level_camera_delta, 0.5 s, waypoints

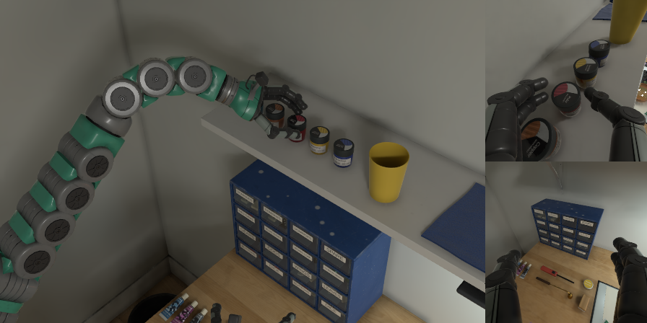R -34 1036 694, 29 36 88, 95 -6 -29, 126, tips 0 -75 146, 12 74 147, -12 74 147. L 69 846 1053, 87 49 -6, -19 23 -95, 51, tips 0 35 146, 12 -33 147, -12 -33 147. Camera 2204, -3 67 74, 100 5 0

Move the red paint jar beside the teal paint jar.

R500500500 L499500500500500500486t500492500i500505500m500505500
